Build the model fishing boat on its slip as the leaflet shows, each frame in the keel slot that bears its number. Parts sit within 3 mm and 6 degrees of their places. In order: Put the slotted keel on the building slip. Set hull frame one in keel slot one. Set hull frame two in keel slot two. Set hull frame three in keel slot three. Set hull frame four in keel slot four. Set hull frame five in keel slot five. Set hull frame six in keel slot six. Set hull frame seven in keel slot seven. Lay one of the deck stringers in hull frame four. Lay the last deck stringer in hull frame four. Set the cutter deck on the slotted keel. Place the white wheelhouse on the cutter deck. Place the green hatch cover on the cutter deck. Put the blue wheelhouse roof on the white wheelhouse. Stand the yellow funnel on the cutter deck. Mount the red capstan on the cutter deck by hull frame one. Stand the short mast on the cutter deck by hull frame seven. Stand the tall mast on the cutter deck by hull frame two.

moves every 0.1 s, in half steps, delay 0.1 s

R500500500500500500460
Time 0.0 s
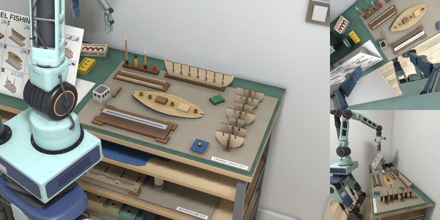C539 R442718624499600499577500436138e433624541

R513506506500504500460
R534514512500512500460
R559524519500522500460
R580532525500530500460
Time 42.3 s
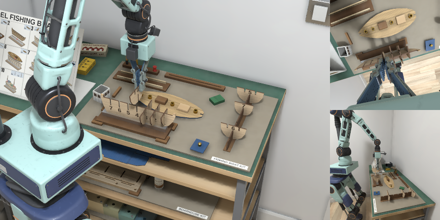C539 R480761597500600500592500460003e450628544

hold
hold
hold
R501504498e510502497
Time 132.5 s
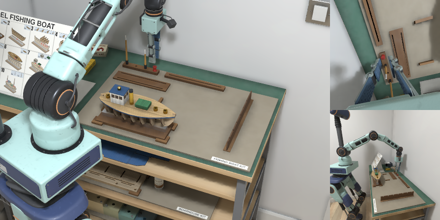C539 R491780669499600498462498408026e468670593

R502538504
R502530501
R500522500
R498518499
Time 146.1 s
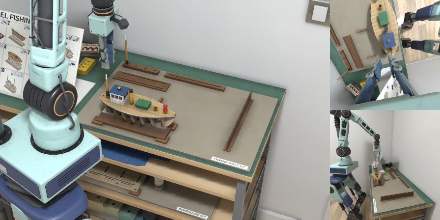C539 R455743613500600500462500408024e436625542

R514516604e550534581
R513516602
R513516602503500500500
R513516602
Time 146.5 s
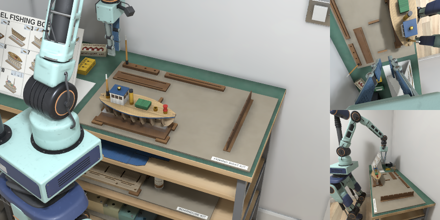C539 R458747638500600499462499408024e449635565

R514516604
R513516602
R513516602
R514516601
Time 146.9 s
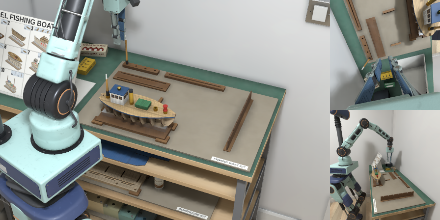C539 R461750661500600499462499408024e453648582

R514518598
R510522580
R506530553
R505534529
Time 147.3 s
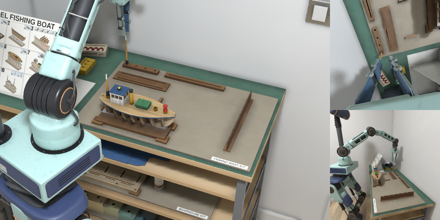C539 R463755679500600499462499408024e453664596

R501534511
R500534503
R500532500
R500530500e510510500
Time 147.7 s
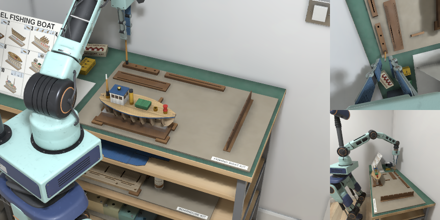C539 R463762682500600500462500408024e454667598

R500526500
R500520500
hold
hold
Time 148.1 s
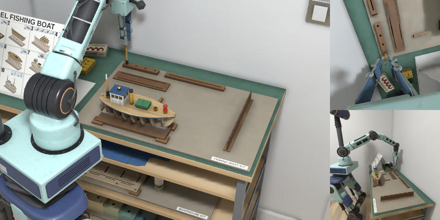C539 R463767682500600500462500408024e455669599

hold
hold
R500500500502500501476
hold
R501500498500500500500
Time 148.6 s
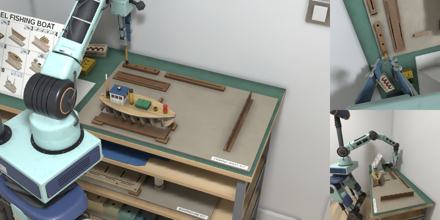C539 R463767682500600500462500408024e455669598

R500500500
hold
hold
hold
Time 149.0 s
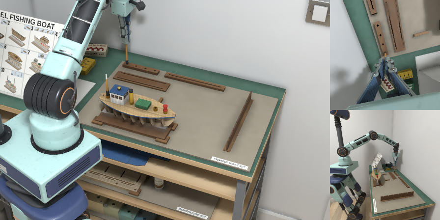C539 R463767682500600500462500408004e455669598

hold
R500490500
R500470500
R503448487
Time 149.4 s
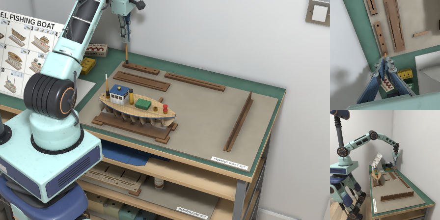C539 R463766682500600500462500408004e455669598

R509432466
R519432441
R526446419
R529462406
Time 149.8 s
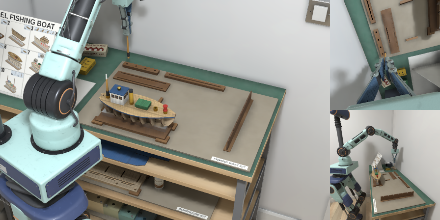C539 R467751670500600501462501408004e456653586

R531474400
R533480398
R533482398
R533482398e499454425
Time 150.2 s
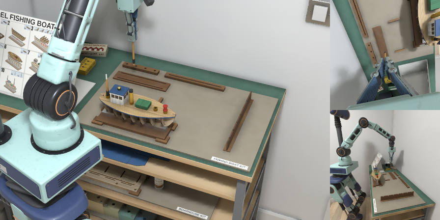C539 R474746648500600501462501408004e456639569

R533482398
R533482398
R531482397497500500500
R533482398
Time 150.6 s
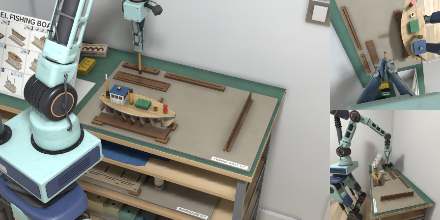C539 R480742629500600501462501408004e454633556

R534482399
R533482398
R533482398
R531486400
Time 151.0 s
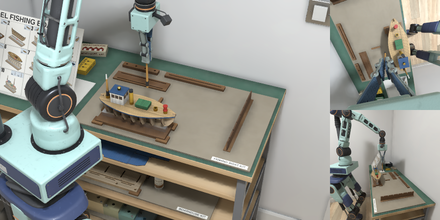C539 R488738604500600501462501408004e444625540

R531490404497500500500
R526504419
R517522450
R509528476
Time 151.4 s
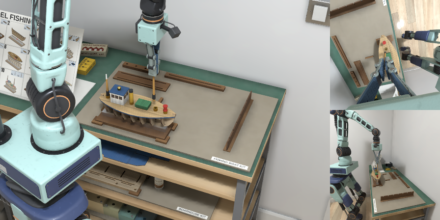C539 R493738588499600501462501408004e439624534

hold
R501502498
hold
hold
R502504504
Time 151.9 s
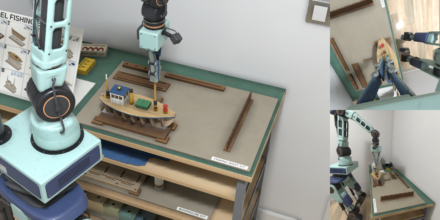C539 R494741586500600500462500408004e440624534

R501508508
R501512506
R499516502
R500516500
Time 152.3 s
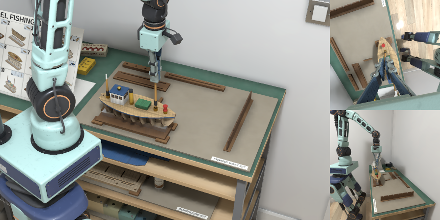C539 R494743587499600500462500408004e442624535

R500514500
R500508500
hold
hold
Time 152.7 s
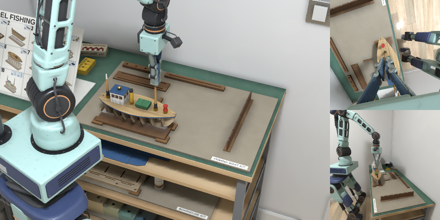C539 R494745587500600500462500408004e443624536

hold
R500502500500500500540
R500502500500500500540
R500502500500500500540
R500500500500500500540
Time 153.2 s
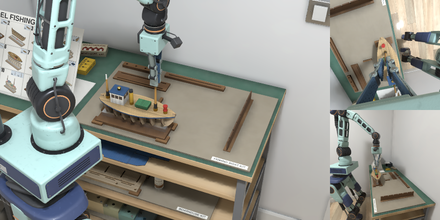C539 R494745587499600500462500408016e443625536

R500500500500500500531
hold
hold
hold
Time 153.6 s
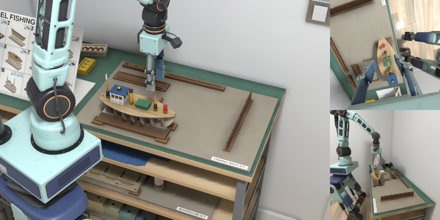C539 R494745587499600500462500408060e443625536

hold
hold
Re494500508
hold
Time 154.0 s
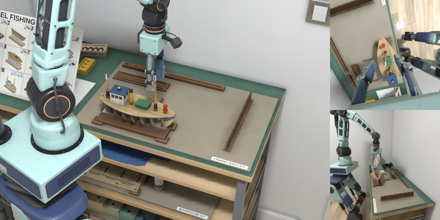C539 R494745587499600500462500408060e443625536

Re488500511
hold
Re490500510
hold
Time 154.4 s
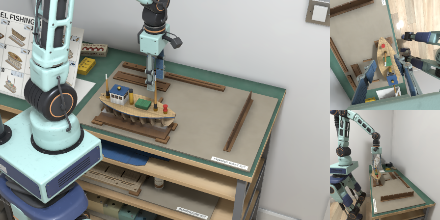C539 R494745587500600500462500408060e441625538

Re490500513
hold
Re490500513
hold
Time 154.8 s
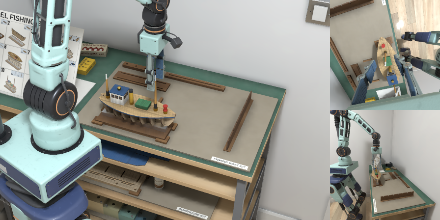C539 R494745587500600500462500408060e439624541

Re489502514
hold
Re488502516
R501498498500500500500
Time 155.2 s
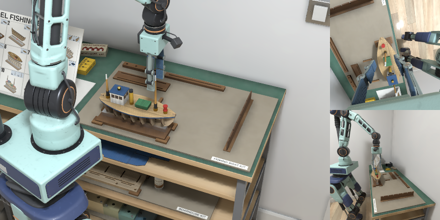C539 R494745587500600500462500408060e436625543

R497486500
R501470498
R500458500
R498450499
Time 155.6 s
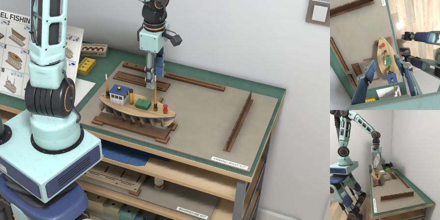C539 R494741587500600500462500408060e435624540

R485438493
R471426485
R456428475
R445438469e490502397
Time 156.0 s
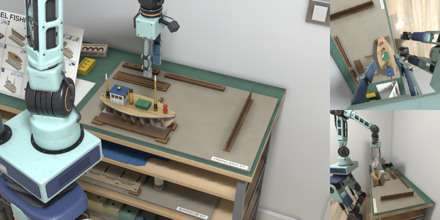C539 R491729586500600500462500408060e433623529

R439450467
R441460468
R452472474
R462486480
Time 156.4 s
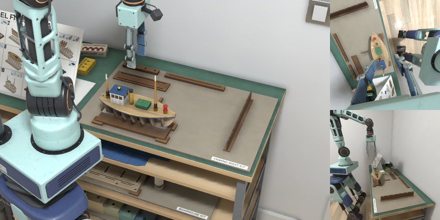C539 R477716578501600501462501408060e430625505

R480496489
hold
hold
R500502500
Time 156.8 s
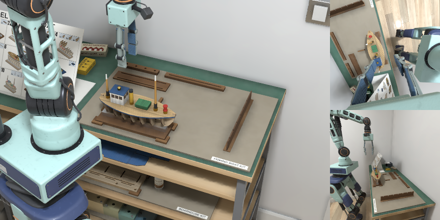C539 R474715576500600500462500407060e429625502

hold
hold
hold
hold
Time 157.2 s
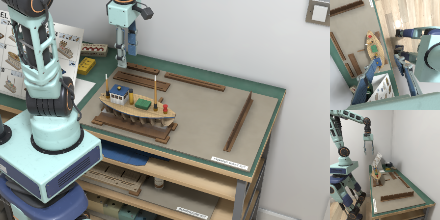C539 R474715576500600500462500408060e429625503

hold
hold
hold
hold
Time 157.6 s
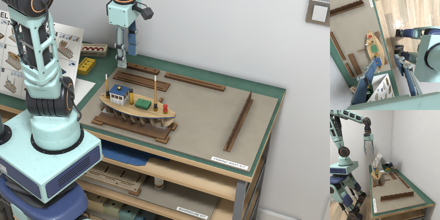C539 R474715576500600500462500408060e429625503

done
